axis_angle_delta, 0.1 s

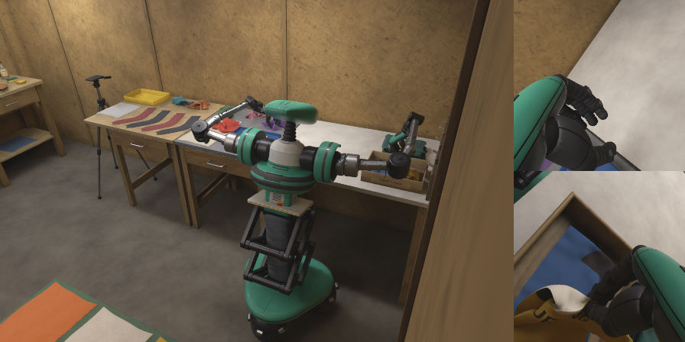R 466 -466 143, 8 -25 -96, 0 97 -25, 0, tips 16 37 124, 21 51 126, 6 49 126, -13 47 122, -28 49 109. L 448 247 200, 14 -10 -99, -80 57 -17, 29, tips 15 -25 124, 21 -69 125, 4 -69 125, -13 -69 122, -28 -71 109. Base. Camera -1395 -652 1164, 74 42 -53, 46 -89 -5

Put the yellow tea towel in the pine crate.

right position: 0.1 2.0 -2.1; rotation: 0.89 0.46 -0.09 2.8; thumb: 0.3 2.9 -1.3; index: -0.2 -2.0 -1.0; middle: -0.1 -1.0 -0.6; ring: 0.0 0.0 0.0; little: 0.0 0.0 0.0
left position: 0.0 0.0 0.0; gripper: 2.9; thumb: 0.0 0.1 0.0; index: 0.0 0.0 0.0; middle: 0.0 0.0 0.0; ring: 0.0 0.0 0.0; little: 0.0 0.0 0.0
base: 0.0 0.0 0.0
